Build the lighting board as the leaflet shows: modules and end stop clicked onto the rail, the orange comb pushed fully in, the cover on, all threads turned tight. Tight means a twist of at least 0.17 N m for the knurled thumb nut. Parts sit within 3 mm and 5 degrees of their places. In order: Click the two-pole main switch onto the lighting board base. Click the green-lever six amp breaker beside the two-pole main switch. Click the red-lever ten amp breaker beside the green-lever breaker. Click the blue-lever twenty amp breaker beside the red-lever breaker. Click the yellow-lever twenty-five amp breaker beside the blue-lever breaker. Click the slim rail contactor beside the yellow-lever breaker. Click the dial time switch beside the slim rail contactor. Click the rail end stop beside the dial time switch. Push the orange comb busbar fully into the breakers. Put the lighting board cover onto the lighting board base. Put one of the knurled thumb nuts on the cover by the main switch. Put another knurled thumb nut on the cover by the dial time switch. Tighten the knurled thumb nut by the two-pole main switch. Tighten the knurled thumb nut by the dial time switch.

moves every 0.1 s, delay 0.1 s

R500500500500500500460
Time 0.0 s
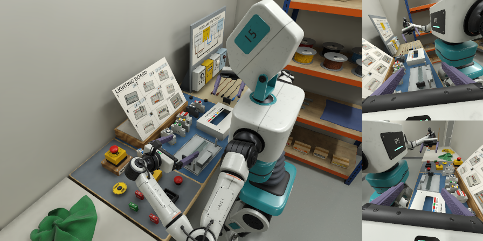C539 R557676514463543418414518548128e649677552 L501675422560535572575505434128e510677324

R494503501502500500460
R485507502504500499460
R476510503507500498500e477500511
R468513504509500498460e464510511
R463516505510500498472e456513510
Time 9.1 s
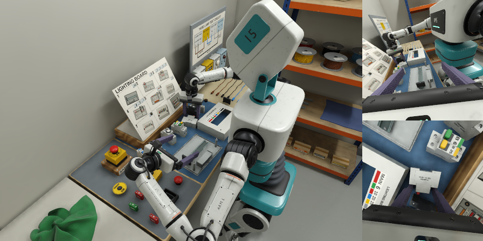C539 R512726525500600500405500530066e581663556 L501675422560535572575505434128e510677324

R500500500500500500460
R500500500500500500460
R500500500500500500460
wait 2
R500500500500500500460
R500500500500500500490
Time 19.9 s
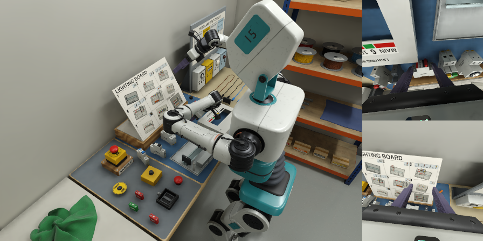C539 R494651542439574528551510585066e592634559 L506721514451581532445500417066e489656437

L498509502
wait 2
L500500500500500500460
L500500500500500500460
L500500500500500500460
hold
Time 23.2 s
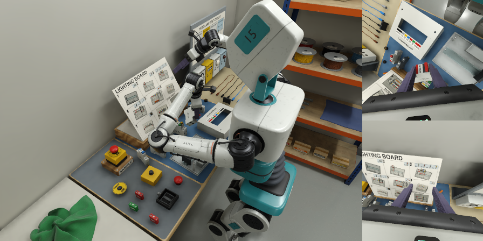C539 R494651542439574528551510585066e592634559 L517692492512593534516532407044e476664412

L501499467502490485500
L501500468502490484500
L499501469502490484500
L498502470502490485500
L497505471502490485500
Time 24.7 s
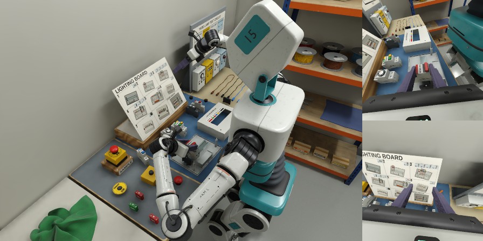C539 R494651542439574528551510585066e592634559 L509704450550560562577502436044e494675337

hold
hold
hold
L501500500
hold
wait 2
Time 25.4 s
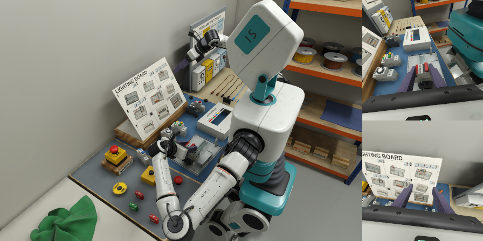C539 R494651542439574528551510585066e592634559 L509705449551559563578500437044e495674335

L498507497501500500500
L496514495
L496516495
L497514497
L499512499
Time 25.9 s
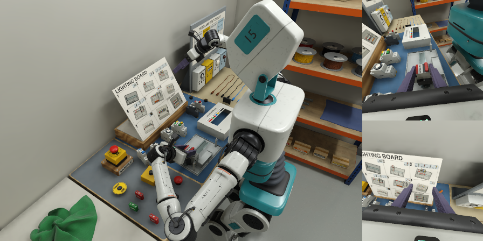C539 R494651542439574528551510585066e592634559 L508710447551559563578500437044e497674333

L500511500
L500514499
L500518499
L500519499
hold
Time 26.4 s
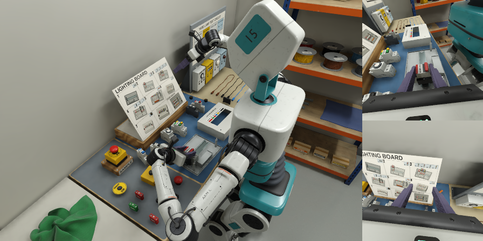C539 R495651542439574528551510585066e592634559 L508711447552557564578501437044e497674333

L500518499
hold
L500517499
L500510499
L500503499497500501522
L500501500
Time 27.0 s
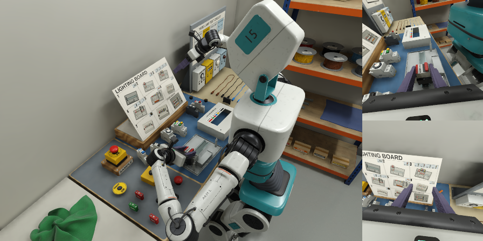C539 R494651542439574528551510585066e592634559 L508711447552556564578501437044e497675333

hold
hold
hold
L500500499
hold
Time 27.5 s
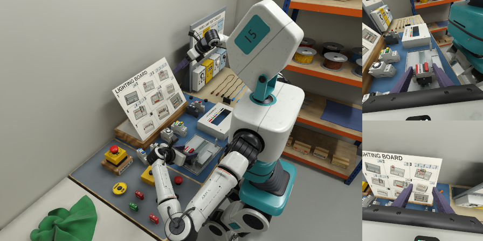C539 R494651542439574528551510585066e592634559 L508712447551558563578500437066e497675333

hold
hold
L497490496
L493479495
L490474507499499501500
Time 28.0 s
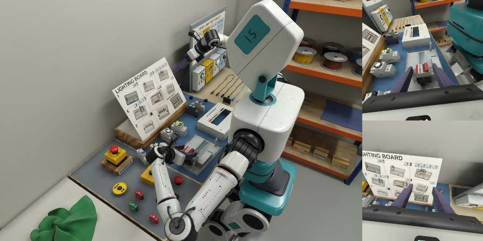C539 R494651542439574528551510585066e592634559 L506707446551558563578500437066e497672332

L489476523497498502500
L489484538497498502500
L490492548497498502500
L491497552496497503500
L492499552496497503500
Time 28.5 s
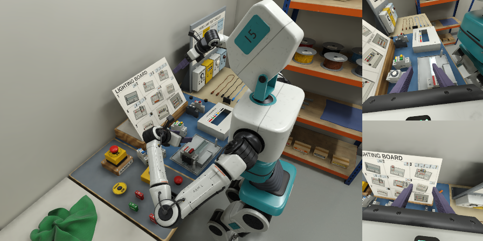C539 R494651542439574528551510585066e592634559 L500699466546564561580499440066e484683357

L492501552497497503500
L491502551497497503500
L491502548497497503500
L492502544498497503500
L494501534498498502500
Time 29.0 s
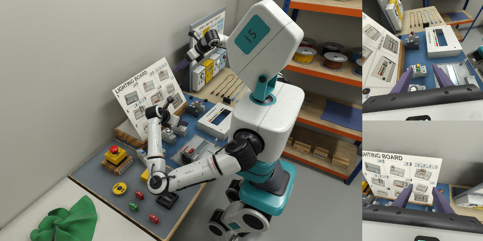C539 R494651542439574528551510585066e592634559 L496700493541570558582499443066e477683385

L495501523499498501500
L497501512
hold
hold
L499501500500500501500
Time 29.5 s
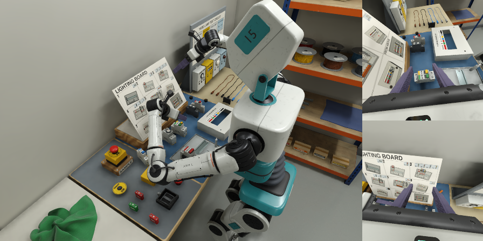C539 R494651542439574528551510585066e592634559 L495700499539571558583499445066e477682392

hold
L500500500500500500500
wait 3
L502508502
L503517505500499500500
L505524508
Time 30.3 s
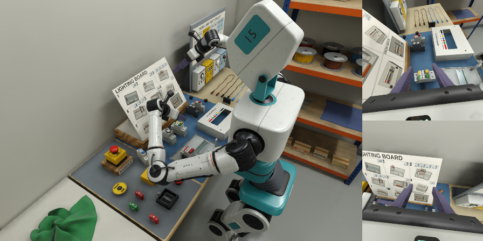C539 R494651542439574528551510585066e592634559 L495702500539572558583500445066e478683392

L506525508
L505522507
L503515505
L501508503
hold
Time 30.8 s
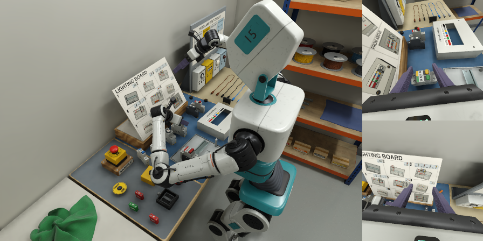C539 R494651542439574528551510585066e592634559 L497713504538572558584500445066e480687393

hold
L501500500500500500460
L501500500500500500460
L500500500500500500460
L500500500500500500460
L500500500500500500490
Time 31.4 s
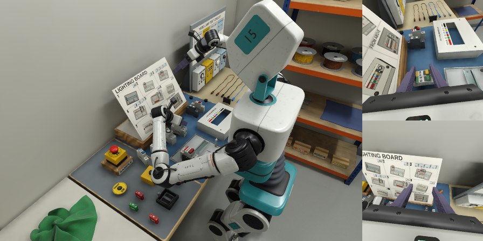C539 R494651542439574528551510585066e592634559 L498713504538572558584500445044e480687393

L500500500500500500490
L500500500500500500490
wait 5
L502489503
L506479508
L514478515500503500500
L521485519500506500500
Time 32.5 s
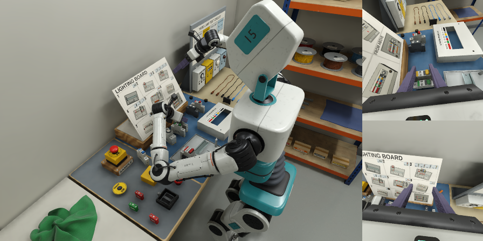C539 R494651542439574528551510585066e592634559 L500708506538572558584500445044e479686395

L520495518500507500500
L516504512501506500500
L509505506
hold
hold
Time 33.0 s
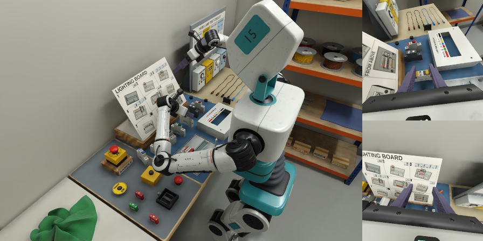C539 R494651542439574528551510585066e592634559 L508707513544571555578500438044e481684405

hold
L497506496
L495512494
L496512495
L498509498499500500500
L499509499
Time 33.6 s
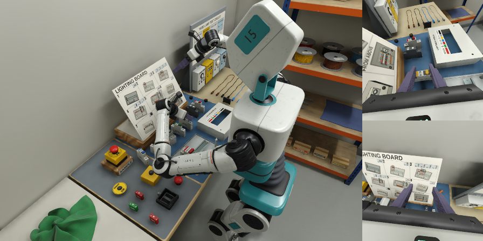C539 R494651542439574528551510585066e592634559 L506711511544571555578500438044e481686403

L500508499
L500505500
L500502500
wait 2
L500502500500500500522
hold
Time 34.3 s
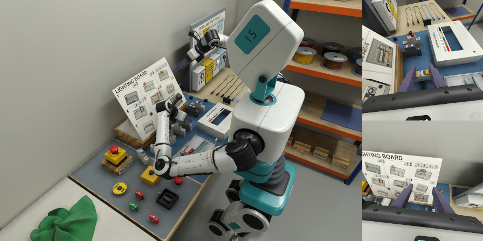C539 R494651542439574528551510585066e592634559 L506713511544572555578500438044e481687403

hold
hold
hold
hold
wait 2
L498490497
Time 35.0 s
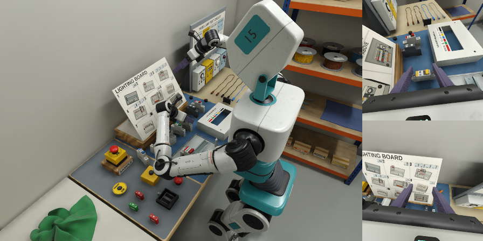C539 R494651542439574528551510585066e592634559 L506714511544572554578500438066e482687402

L494480493
L487475486500499500500
L482475479500498500500
L478480475500497500500
L477487474499497500500
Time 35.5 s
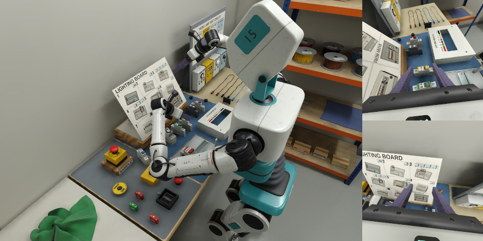C539 R494651542439574528551510585066e592634559 L499702502542572556580500440066e478682395

L481493479499498500500
L487496486500498500500
L493499492
hold
L500500500
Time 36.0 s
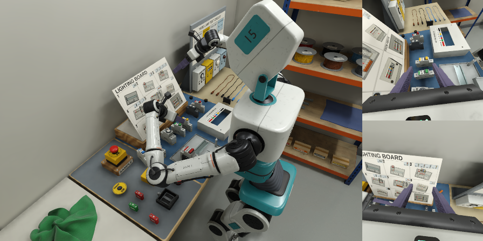C539 R494651542439574528551510585066e592634559 L492700495540572557582500442066e477681389

hold
hold
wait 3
L501509502500499500500
L503518505500498500500
L505523507500498500500
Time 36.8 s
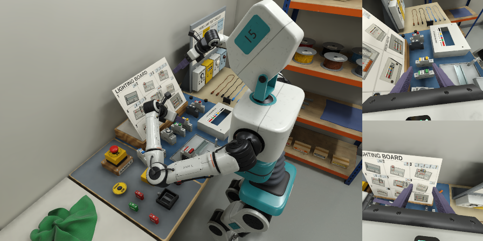C539 R494651542439574528551510585066e592634559 L493703496540572557582500443066e477682389

L505524508
L504521507500499500500
L503516505
L502508503
hold
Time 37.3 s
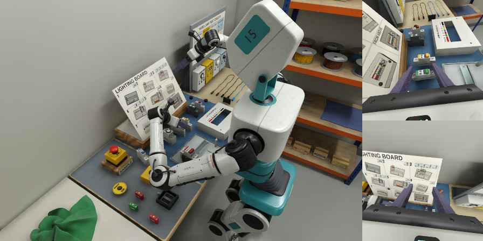C539 R494651542439574528551510585066e592634559 L495713500538572558583500445066e479687389

hold
L500500500500500500460
L500500500500500500460
L500500500500500500460
L500500500500500500460
L500500500500500500460
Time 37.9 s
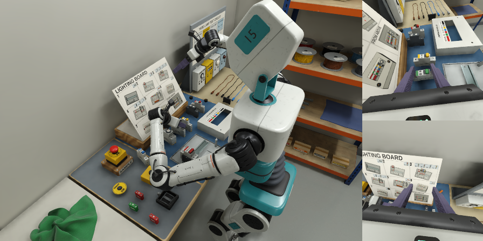C539 R494651542439574528551510585066e592634559 L495713500538572558583500445044e479687389

L500500500500500500490
L500500500500500500490
L500500500500500500490
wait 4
L500488499
L501474497
L505463490500501500500
L509458481e494487493
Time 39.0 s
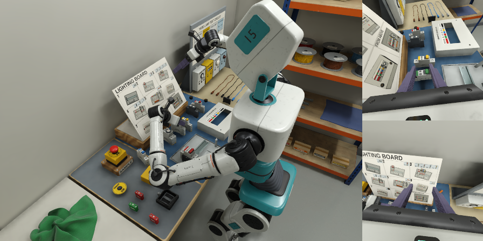C539 R494651542439574528551510585066e592634559 L495708499538572558583500445044e478684390

L513459471500502500500
L517464464500503500500
L521476458500503499500
L523490453500503499500
L522506453500503499500
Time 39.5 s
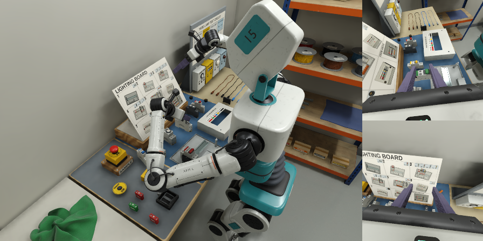C539 R494651542439574528551510585066e592634559 L503689483540572557582500442044e476678379

L521519456500503499500
L519529462499503499500
L515534470499503500500
L511529478
L507520485500501500500
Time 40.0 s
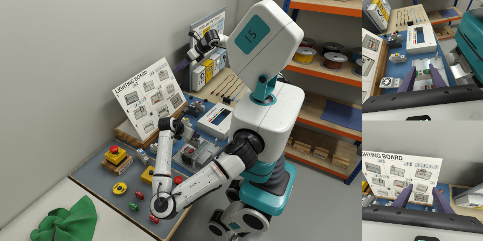C539 R494651542439574528551510585066e592634559 L514699461543572555579500439044e484680355

L503510492500501500500
hold
hold
hold
hold
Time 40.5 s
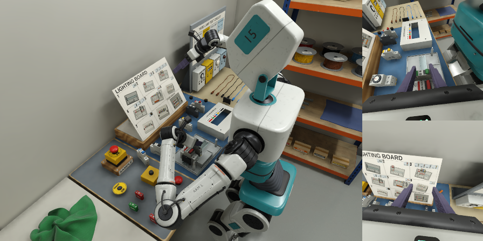C539 R494651542439574528551510585066e592634559 L515705457544572554578500437044e487680349

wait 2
L498508498
L496515495
L496516495499500500500
L497513496
L498511498
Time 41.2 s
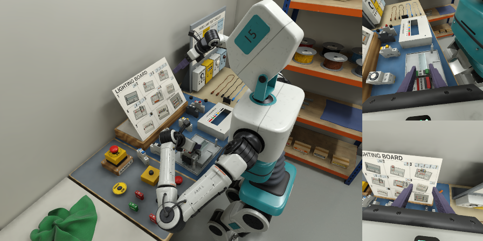C539 R494651542439574528551510585066e592634559 L514710455544572554578500437044e489681346

L500511499
L500514499
L500517499
L500518499
hold
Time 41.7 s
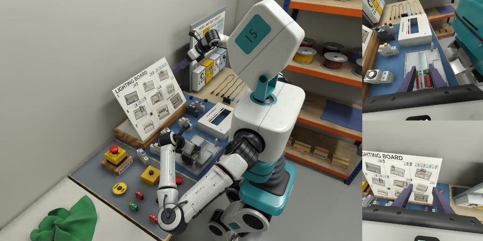C539 R494651541439574528551510585066e592634559 L514712455544571555578500437044e490681345

hold
L500510499
L500503499498500501522
L500501500
hold
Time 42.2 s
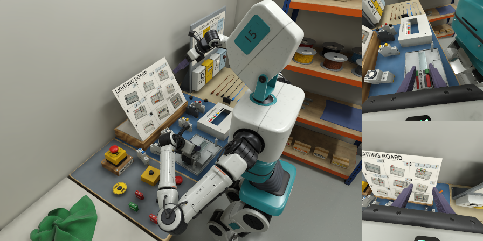C539 R494651542439574528551510585066e592634559 L514712455544571555578500437044e490681345

hold
hold
hold
hold
hold
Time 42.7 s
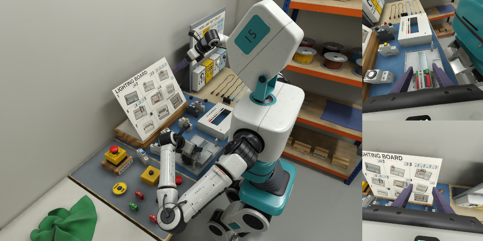C539 R494651542439574528551510585066e592634559 L514712455543572554578500437066e489681346

R494493504501499500500 L498489496
R486484509502498499500 L495478496
R480476513503497498500 L496476511500499499500
R476472516504496498500 L499480530501498499500
R475471518504496499500 L503488544501497499500
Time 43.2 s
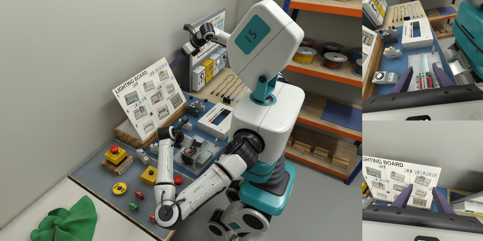C539 R486642547440575528548505588066e585629556 L513703460543572555579500438066e485681353

R477472516504496499500 L506495551502497499500
R482477512504497499500 L507499554502497499500
R487484509503498500500 L506499555502497500500
R493492505 L507499555502497500500
R498498502 L507499554502496499500
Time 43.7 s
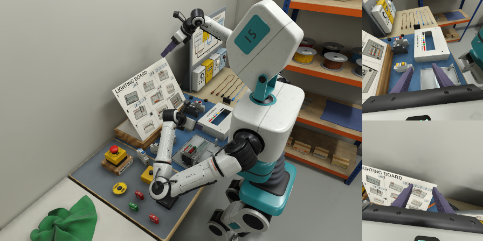C539 R477631553440575529543500590066e579623550 L516701486542570558581500442066e480687377

L506499554502496499500
L506500555502497499500
L506500555502497499500
L506499554502496500500
L506499554502496500500
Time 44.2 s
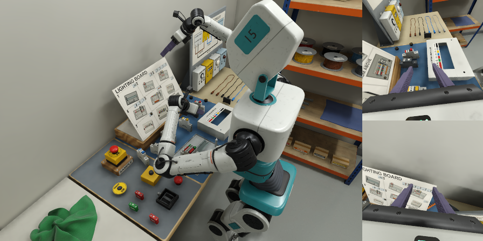C539 R477631553440574529543500590066e578623550 L520700519539568562585500447066e483686409

L506500554502496499500
L505500552502496499500
L504500547502497500500
L504500537502498500500
L502500526502498500500
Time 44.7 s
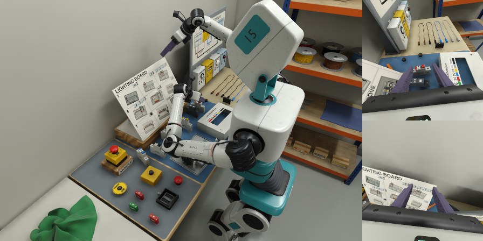C539 R477631553439574529543500590066e578623550 L523700544537566565587499451066e491681430

L500500513
L499500504501499500500
hold
hold
hold
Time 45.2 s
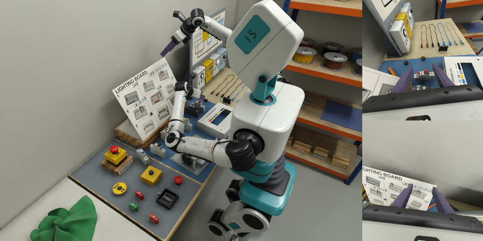C539 R477631553439574529543500590066e578623550 L523700548536565567588500452066e493680432

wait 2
L501508503
L503517507
L505523509
L505524509500499500500
L505521508
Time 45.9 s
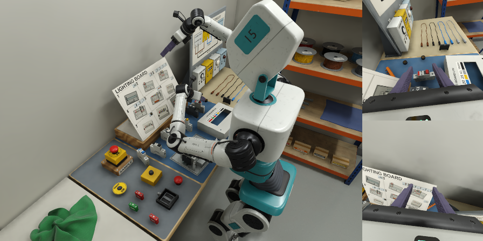C539 R477631553439574529543500590066e578623550 L524706550537565567588500452066e495682433

L503516506
L502508504
hold
L500500500
L500500500500500500460
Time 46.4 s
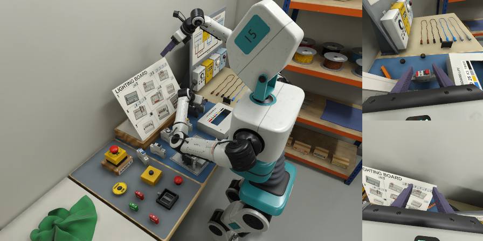C539 R477631553439574529543500590066e578623550 L526713553536565567588500453066e498685435

L500500500500500500460
L500500500500500500460
hold
L500500500500500500460
L500500500500500500460
L500500500500500500490
L500500500500500500490
L500500500500500500490
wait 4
L500487500
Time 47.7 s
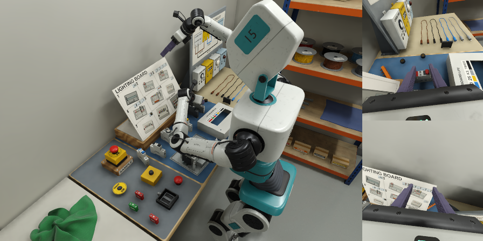C539 R477631553439574529543500590066e578623550 L526713553536565567588500453044e498685434

L500473500
L500459500500501500500
L500452497500502500500e495478507
L499455485500503500500e490484497
L498464471500503500500e484493485
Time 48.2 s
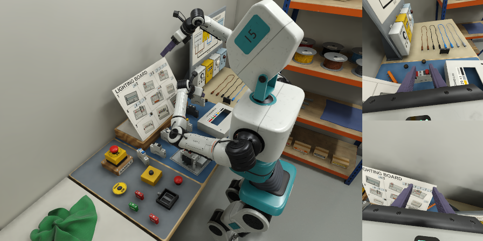C539 R477631553439574529543500590066e578623550 L526697553537565566587500452044e495677437

L496479457500503500500
L496493448500503499500
L496500445500503499500
L496501444500503500500
L496501444499504500500
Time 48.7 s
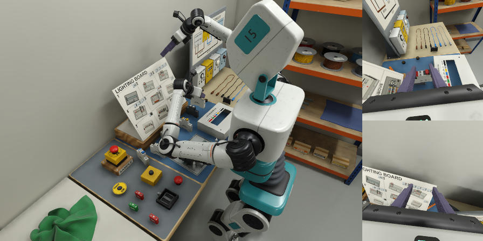C539 R477631553439574529543500590066e578623550 L524687526540565565585501447044e483681416

L496502444
L496503444499503499500
L496505444500504499500
L496509445500504500500
L496513446499503500500
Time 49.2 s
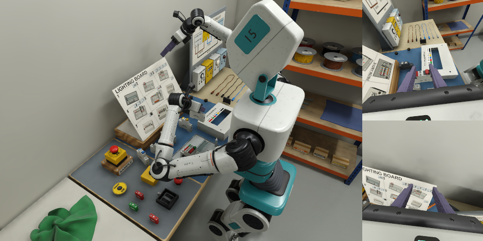C539 R477631553439574529543500590066e578623550 L521688496543564563582501443044e479686389

L496519447499503499500
L496524449499503499500
L497526453499503500500
L497525459500503500500
L498521468
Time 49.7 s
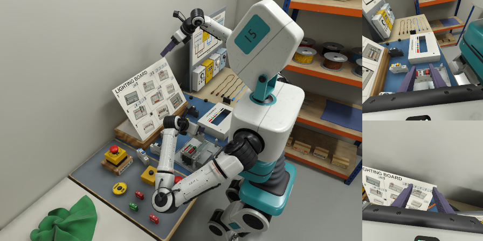C539 R477631553439574529543500590066e578623550 L519698471546565561580500439044e484688363

L499515477499502500500
L499508488
hold
hold
hold
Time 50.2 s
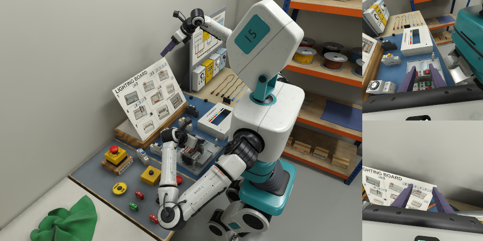C539 R477631553439574529543500590066e578623550 L519705461548565559578500437044e489686350

hold
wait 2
L498507498
L496515495
L496516495
L497513497
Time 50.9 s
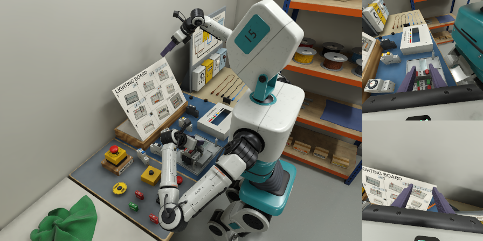C539 R477631553439574529543500590066e578623550 L518709460548565559578500437044e491686348

L498511498
L499511499
L499514499499500501500
L499517500
L499518500
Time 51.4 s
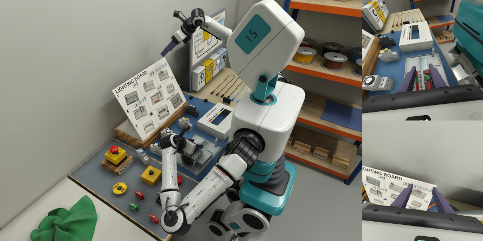C539 R478631553439574529543500590066e578623550 L517712459548565559578500437044e492686347

hold
hold
L500510499
L500503499498500501522
L500501500
